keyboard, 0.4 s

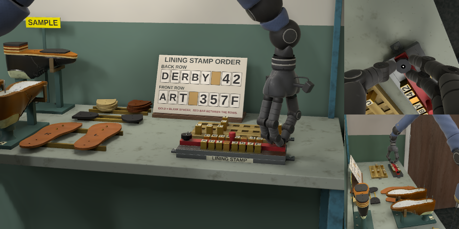R 277 433 1422, 0 100 1, -74 0 -68, 18, tips 0 -21 176, 15 22 177, -15 19 178. Base. Camera 1294, 0 25 97, 100 1 0

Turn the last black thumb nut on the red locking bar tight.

> d1 s2 e48 x15
